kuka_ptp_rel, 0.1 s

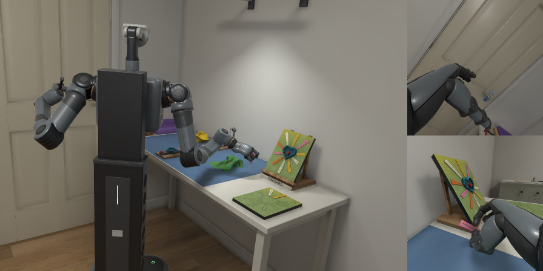R joints -21 13 18 106 -42 -85 132, 288 -631 88, 31 -58 -75, -73 -65 19, 1, tips 17 33 108, 25 55 109, 6 45 63, -14 43 56. L joints -51 15 46 141 -95 22 -134, 365 421 381, 91 -40 -12, -41 -90 -11, 96, tips 17 13 122, 29 -106 123, 6 -107 125, -18 -107 121. Torso joints 682. Camera -1472 -352 683, 96 0 -27, 3 -100 8

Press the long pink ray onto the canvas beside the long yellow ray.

R: PTP_REL {A1 -0.67, A2 -0.31, A3 2.79, A4 -0.44, A5 0.98, A6 -0.56, A7 1.10}
R: GRIP(0.4)
L: PTP_REL {A1 -0.03, A2 -0.01, A3 0.07, A4 0.04, A5 0.04, A6 0.02, A7 0.03}
